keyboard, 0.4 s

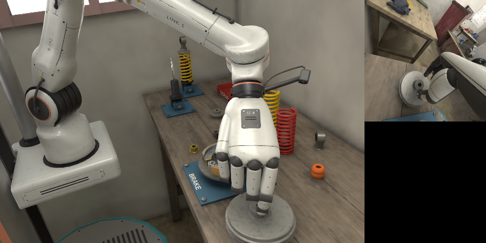R 111 413 446, -1 100 0, -16 0 -99, 32, tips 21 29 176, 22 103 178, 9 62 105, -14 57 94, -30 56 84. Base. Camera 497, -5 46 89, 99 11 0

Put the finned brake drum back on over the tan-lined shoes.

> a1 f26 w1
